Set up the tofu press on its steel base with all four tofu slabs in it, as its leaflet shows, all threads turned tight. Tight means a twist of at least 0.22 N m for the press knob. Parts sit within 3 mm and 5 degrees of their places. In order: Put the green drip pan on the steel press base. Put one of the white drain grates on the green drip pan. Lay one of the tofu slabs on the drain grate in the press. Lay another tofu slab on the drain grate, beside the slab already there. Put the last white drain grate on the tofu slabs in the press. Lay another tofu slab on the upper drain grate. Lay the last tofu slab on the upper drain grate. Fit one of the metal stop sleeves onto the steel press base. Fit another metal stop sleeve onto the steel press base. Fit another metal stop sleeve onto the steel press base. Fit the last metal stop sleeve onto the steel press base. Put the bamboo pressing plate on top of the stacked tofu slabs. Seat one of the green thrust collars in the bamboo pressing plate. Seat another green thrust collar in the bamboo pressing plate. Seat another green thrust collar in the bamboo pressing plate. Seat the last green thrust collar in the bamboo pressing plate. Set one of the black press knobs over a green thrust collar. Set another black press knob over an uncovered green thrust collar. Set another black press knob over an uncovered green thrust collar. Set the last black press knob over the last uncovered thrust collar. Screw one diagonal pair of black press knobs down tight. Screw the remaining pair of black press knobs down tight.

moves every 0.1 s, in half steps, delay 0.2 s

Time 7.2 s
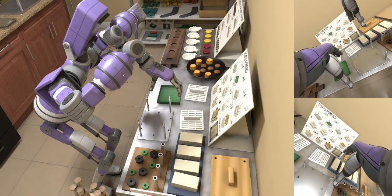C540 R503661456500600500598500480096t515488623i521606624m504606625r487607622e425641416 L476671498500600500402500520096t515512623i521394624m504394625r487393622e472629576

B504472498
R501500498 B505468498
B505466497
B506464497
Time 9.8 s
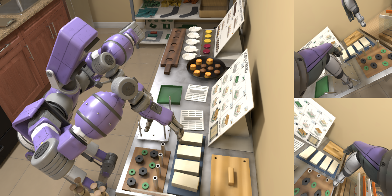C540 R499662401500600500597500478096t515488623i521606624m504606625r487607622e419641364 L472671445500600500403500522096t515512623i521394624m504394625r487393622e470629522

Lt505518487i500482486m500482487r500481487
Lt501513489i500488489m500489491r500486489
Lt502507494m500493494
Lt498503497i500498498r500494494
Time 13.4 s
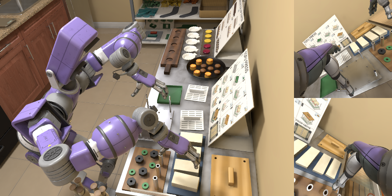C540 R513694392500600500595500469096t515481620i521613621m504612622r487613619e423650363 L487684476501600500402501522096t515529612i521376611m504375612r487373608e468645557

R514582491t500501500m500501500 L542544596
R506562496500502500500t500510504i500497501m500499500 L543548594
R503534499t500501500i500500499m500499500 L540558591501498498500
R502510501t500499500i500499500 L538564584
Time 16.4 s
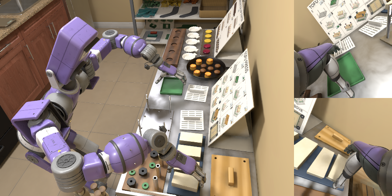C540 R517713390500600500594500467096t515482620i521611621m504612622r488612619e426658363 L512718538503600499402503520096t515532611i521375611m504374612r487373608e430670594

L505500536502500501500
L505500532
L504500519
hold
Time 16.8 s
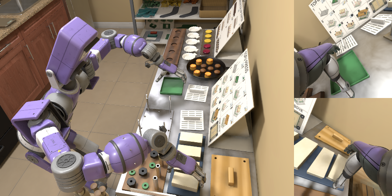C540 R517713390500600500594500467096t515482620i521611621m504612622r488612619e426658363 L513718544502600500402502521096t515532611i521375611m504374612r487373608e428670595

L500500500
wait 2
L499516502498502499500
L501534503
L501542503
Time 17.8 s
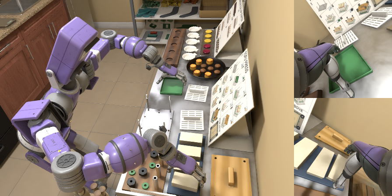C540 R517713390500600500594500467096t515482620i521611621m504612622r488612619e426658363 L513726546502600499402503521096t515531612i521376612m504375613r487375610e427670595

Li500507505m500499500r500504503
Li500507504m500498498r500505503
Lt500498501i500501500m500498498r500505503
Lt500497502r500504503
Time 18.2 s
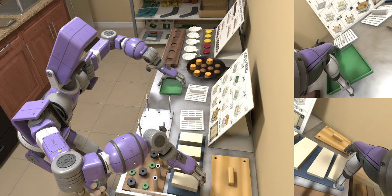C540 R517713390500600500594500467096t515482620i521611621m504612622r488612619e426658363 L513727546503600499402503521096t515526615i521383618m504379616r487382615e427670595

Lt500496502r500504503
Li500504502m500501501r500501500
Lt501492503i500507503m500503501r500502501
Lt500489504i500509504m500504501
Li500507503r500503501
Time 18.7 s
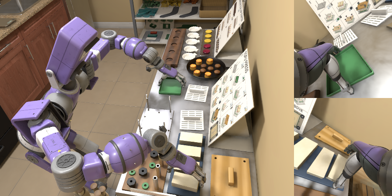C540 R517713390500600500594500467096t515482620i521611621m504612622r488612619e426658363 L513727546503600499402503521096t515524616i521384618m504379616r487385617e427670595

Lt500489504i500508503m500502501r500504501
hold
L500496500t500490504
L500476500i500508504
L499450497
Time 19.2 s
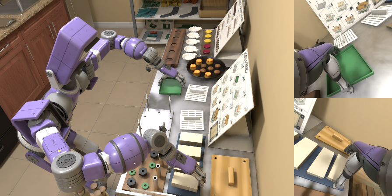C540 R517713390500600500594500467096t515482620i521611621m504612622r488612619e426658363 L513727546503600499402503521096t516521617i521385618m504382617r487385617e427670595

L495426485
L490412470
L485410451
L479416438t498491503
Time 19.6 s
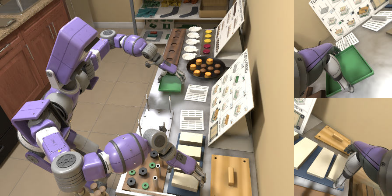C540 R517713390500600500594500467096t515482620i521611621m504612622r488612619e426658363 L512715544503600499402503521096t516521617i521385619m504382617r487385617e428669595

L476418429
L477422427
L474432423
L472444416e555472468
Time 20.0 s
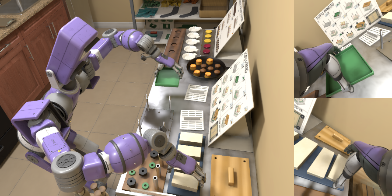C540 R517713390500600500594500467096t515482620i521611621m504612622r488612619e426658363 L508698531503600499402503521096t515521617i521385619m504382617r487385617e436667591

L470464407
L467482402
L464494398
L466496399
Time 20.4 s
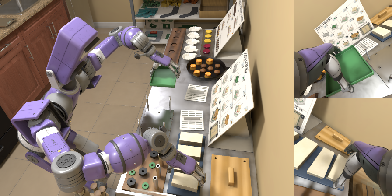C540 R517713390500600500594500467096t515482620i521611621m504612622r488612619e426658363 L502688513503600499402503521096t515521617i521384619m504382617r487385617e449661583

L467498397e569470428
L467500397t500492503i499508503r501505502
L464502398
L466510401
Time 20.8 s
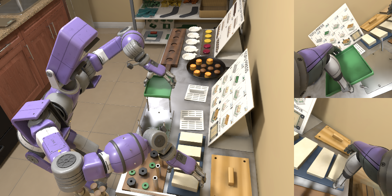C540 R517713390500600500594500467096t515482620i521611621m504612622r488612619e426658363 L495687491503600499402503521096t515521617i521384619m504382617r487385617e463655569

L477540427
L486572454e526518454
L493588480
L497590492
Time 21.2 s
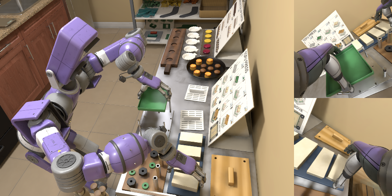C540 R517713390500600500594500467096t515482620i521611621m504612622r488612619e426658363 L489693474503600500402503521096t516522617i521385619m504382617r488386617e473655553

L500586500
L501582503t498492503i500507502r501505502
L499568502
L500550500e501524498
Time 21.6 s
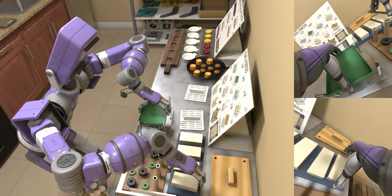C540 R517713390500600500594500467096t515482620i521611621m504612622r488612619e426658363 L489711472503600500402503521096t515522617i521385619m504382617r488386617e474665553

L500526500
hold
L500500500
Lr500506502
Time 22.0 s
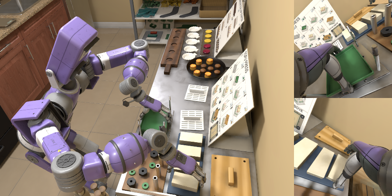C540 R517713390500600500594500467096t515482620i521611621m504612622r488612619e426658363 L489720472503600499402503521096t515522617i521385618m504382617r488386618e474669553

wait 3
L503504499
L508508497499500497500
L505516498
L503520499
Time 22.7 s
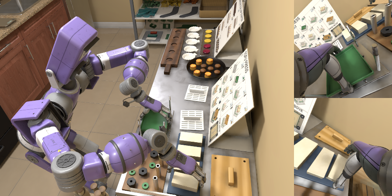C540 R517713390500600500594500467096t515482620i521611621m504612622r488612619e426658363 L489721472503600499402503521096t515522617i521385618m504382617r487386618e475669553

L500514500
hold
hold
L500500500t500494503i500505502r500505502
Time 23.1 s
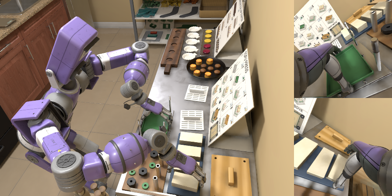C540 R517713390500600500594500467096t515482620i521611621m504612622r488612619e426658363 L490724472504600499402504521096t515523617i521385618m504382617r487386618e475671553

Lt500498501i500502501r500502501
Lt500500499i500499500m500499500r500499500
L500498500t499500500i500498499m500498499r500498499
L500484500t499502499i500498498m500497498r500498498
L500470500t499503498i500498498m500497497r500498498
L500464500t500505497i500496497m500496497r500496497
L500470500t500505497i500496497r500493494
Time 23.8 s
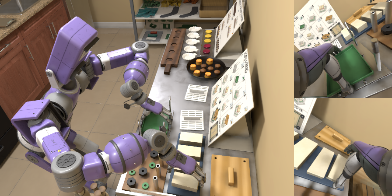C540 R517713390500600500594501467096t515482620i521611621m504612622r488612619e426658363 L490721472504600499402504521096t514524616i521383617m504380615r487384616e475670553

L500480500t501503498i500497498m500499501r500494495
Lm500500501
Li500499499m500500501
hold
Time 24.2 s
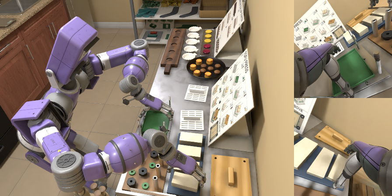C540 R517713390500600500594500467096t515482620i521611621m504612622r488612619e426658363 L490716472504600499402504521096t515529613i521378614m504377614r487377611e474667553

hold
Lt500499501i500502502m500501501r500502501
Lt500494505i501508507m501505504r500520506
Lt500488508i502511509m502511508r501564496
Lt500486508i502512508m502513509r502575471
Lt500489505i501510505m501512507r502555454
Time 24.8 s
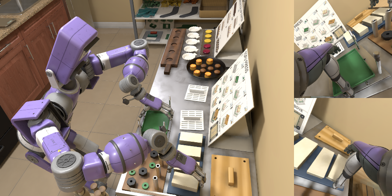C540 R517713390500600500594500467096t515482620i521611621m504612622r488612619e426658363 L490716472504600499402504521096t515526616i522382617m504380617r487390615e474667553

Lr502521465
Lt500497501
Lr501501493
L502496501t500492502i501503501m500503500r500500495
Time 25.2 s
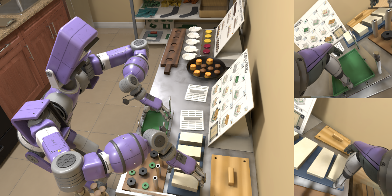C540 R517713390500600500594500467096t515482620i521611621m504612622r488612619e426658363 L490716472504600499402504521096t515513623i523393624m506393625r490459572e475667553

L513482501500510500500t500487502i501509502m500508500r500500496e494486510
L523466501500522500500t500485501i500511501m500512500e486474525
L531460503501530503500t500489500i500512500m500512500e482478536
L535460505501534503500t499491500i500510500m500512500e481484533
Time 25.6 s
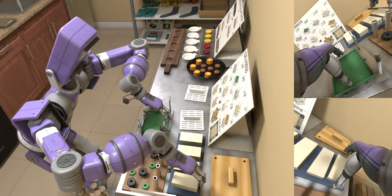C540 R517713390500600500594501467096t515482620i521611621m504612622r488612619e426658363 L491714472504600499404504526087t516503625i524400626m506399625r490460566e473665555

L537464504500536500500t499489500i500511500m500512500
L540460503500536500500t500487500i500511500m500512500
L537462504500536500500t500489500i500510500m500512500
L537460504500536500500t500491500i500511500m500512500
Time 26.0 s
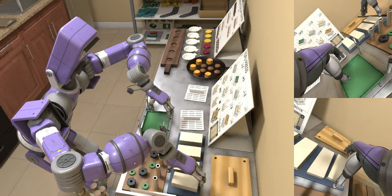C540 R517713390500600500594500467096t515482620i521611621m504612622r488612619e426657363 L498706472503600499413503549058t515489625i524415626m506415625r490460566e470662561

L537462504500534500500t500491500i500512500m501512500
L538464502500534500500t500498499i500502499m500502499
L538468502500536500500t501492498i500505499m500504499r500500498
L537472504502536501500t500497500m500502500r501500500
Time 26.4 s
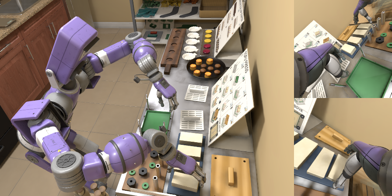C540 R517713390500600500594500467096t515482620i521611621m504612622r488612619e426658363 L506698473502600499427502569032t515477625i524429626m506430626r490460566e469661563

L537480504502536501500t500497500m500503500r500500499
L537490504500536500500t500493499i499504500m500504499r500500498
L537506504500534500500t500501500i500499500m500501500r500500501e510508485
L537518504500534500500t500496499i500501500m500502500r500500501e512510481
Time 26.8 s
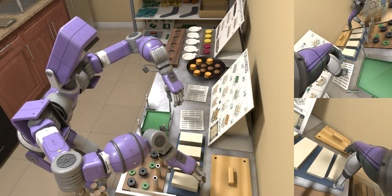C540 R517713390500600500594500467096t515482620i521611621m504612622r488612619e426657363 L514692474501600499448501585025t515473624i524432625m506432625r490460565e470661560

L535530503501534498500t500504501i500499501m500499501r500500502
L536542501501536498500
L537550504502536501500
L539554504502536501500m500499500
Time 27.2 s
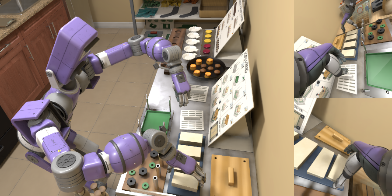C540 R517713390500600500594500467096t515482620i521611621m504612622r488612619e426658363 L522697474501600499471501596023t515471624i523433626m506434625r490460566e473665555

L537556504501536498500
L536554501501534498500
L532546502503530499500
L525538501503524499500
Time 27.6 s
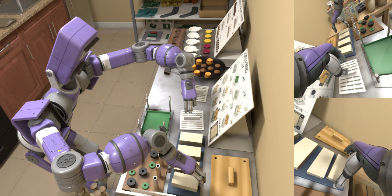C540 R517713390500600500594500467096t515482620i521611621m504612622r488612619e426658363 L529708475500600499496501600026t515474624i523432626m506433625r490460566e477672545

L516522502501514498500
L506508502500506500500
hold
L500500500
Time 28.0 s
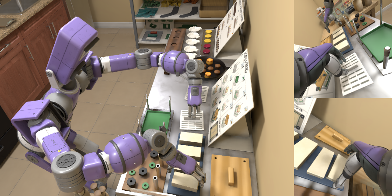C540 R517713390500600500594500467096t515482620i521611621m504612622r488612619e426658363 L534714475500600500511500599026t515474624i523432626m506433625r490460566e479674539

hold
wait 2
L499516502
L501534503
L501542503500498500500
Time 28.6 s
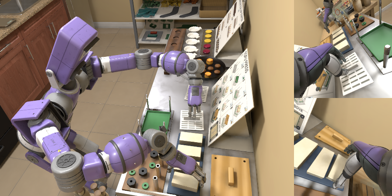C540 R517713390500600500594500467096t515482620i521611621m504612622r488612619e426658363 L534715475500600500511500599026t515474624i523432626m506433625r490460566e479674539

L500536500t500497500i500504500m500503500
L500526500t500495500i500507500m500505500
L500514500t500495500m500505500e499500502
Lt500495500i500507499m500505500
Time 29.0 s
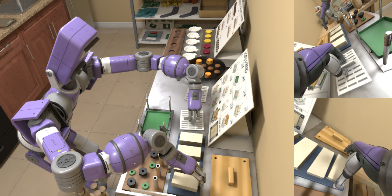C540 R517713390500600500594500467096t515482620i521611621m504612622r488612619e426658363 L534723476500600500510500599020t515471624i523436626m506435625r490460566e479678539

Lt500496500i500507499m500505500
Lt500496500i500506500m500505500
Lt500495500i500505500m500505500
Lt500495500i501500500m500505500
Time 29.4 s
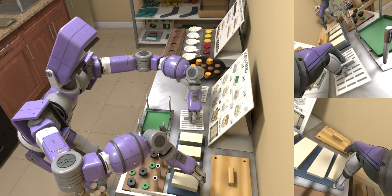C540 R517713390500600500594500467096t515482620i521611621m504612622r488612619e426658363 L534723476500600500510500599008t515466625i523444625m506442625r490460566e479677539

Lt499500500i500499500m500505500
Lt500495498i499504499m500502499
Lt501488496i498507498m500504497r500500498
Lt502482494i498510497m499507496r500500497
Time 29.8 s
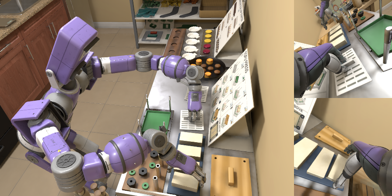C540 R517713390500600500594500467096t515482620i521611621m504612622r488612619e426658363 L534723476500600500510500599005t515465625i524444626m506445626r490460566e479677539

Lt502481493m499508495r500500497
Li498510496m499508496r500500497
Lr500500497
L500496500r500500497
L500474500r500500497
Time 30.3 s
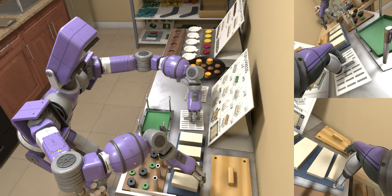C540 R517713390500600500594500467096t515482620i521611621m504612622r488612619e426658363 L534723476500600500510500599003t515463624i524446626m506445625r490460562e479677539

L498448499
L490422498r500499497
L482406497500502500500
L473398498e496448516
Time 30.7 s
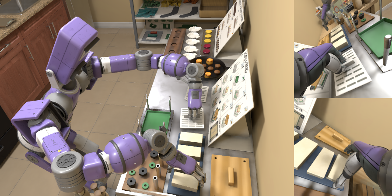C540 R517713390500600500594500467096t515482620i521611621m504612622r488612619e426658363 L534716476500600500510500599003t515463624i523446626m506445625r490460559e479673540

L465398497500502500500r500499499
L456406498500502500500
L444416495
L421446493500504500500r500499499
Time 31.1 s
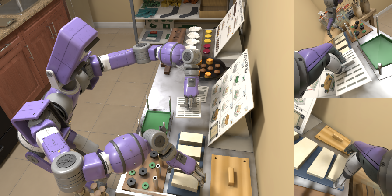C540 R517713390500600500594501467096t515482620i521611621m504612622r488612619e426658363 L527696475501600500511500599003t515463624i523446626m506445625r490458556e478664544

L403482490500506500500e480496550
L392498490499506502500e477502553
L392504490499504502500e477500549
L399516491499504502500
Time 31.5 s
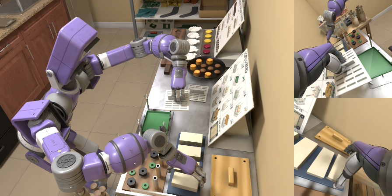C540 R517713390499600500594501467096t515482620i521611621m504612622r488612619e426658363 L511687474502600501514499599003t515463624i523446626m506445625r490457556e474662553

L413534492499504502500
L444560495
L475582499499502502500
L494592500
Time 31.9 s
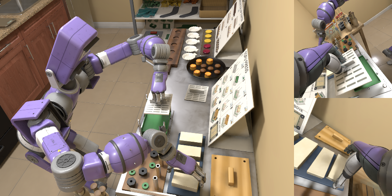C540 R517713390500600500594501467096t515482620i521611621m504612622r488612619e426658363 L491691472502600500517499599003t515463624i523446626m506445625r490457555e470665561

L500586500e494534510
L500568500e495524507
L500552500e496518505
L500528500
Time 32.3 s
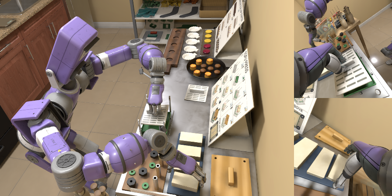C540 R517713390500600500594501467096t515482620i521611621m504612622r488612619e426658363 L489709472501600500517500599003t515463624i523446626m506445625r490457555e469672563

hold
hold
hold
hold
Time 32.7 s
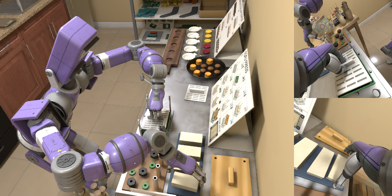C540 R517713390500600500594500467096t515482620i521611621m504612622r488612619e426657363 L489714472501600500517500598003t515463624i523446626m506445625r490457555e469673563

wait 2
L502502501499500504500
L503508503500500506500
L503522503
L502532501
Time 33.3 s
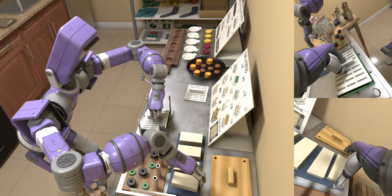C540 R517713390500600500594500467096t515482620i521611621m504612622r488612619e426657363 L490715472498600500517501599003t515463624i523446626m506445625r490457555e469674563

L500526500
hold
hold
hold
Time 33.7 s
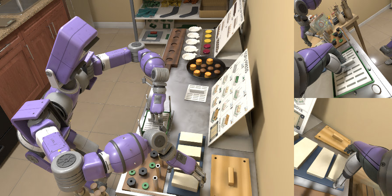C540 R517713390500600500594500467096t515482620i521611621m504612622r488612619e426657363 L490719472498600500517500598003t515463624i523446626m506445625r490457555e469676563

R502516501498500499500 Lt501491497i499505498m500504498
R502534501 Lt499500500i500501500m500501500
R502544501 Lt500501500i500499500m500499500
R501538498501498498500t500502501i500497502m500497502r500498501 Lt500501500i500498500m500498500
R500524500t500504503i500494503m500495503r500496503 Lt500501500i500498500m500497500
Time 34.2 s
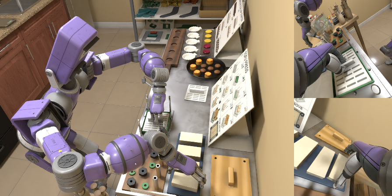C540 R517717390500600499594500467096t515482620i521611621m504612622r488612619e427660363 L490719472498600500517500599005t515465625i524445626m506444625r490457555e469676563

R500514500500500500500i500493503r500496503 Lt500502500i500497500m500497500
Rt500504502i500494502m500495501r500495502 Lt500508500i500490500m500492500r500501504
Rt501502501m500495501r500493501 L500496500t500501500i500497500m500499500r500502506
Ri500502499m500495500 L502474505500498500500t500505500i500494500m500495500r500503506
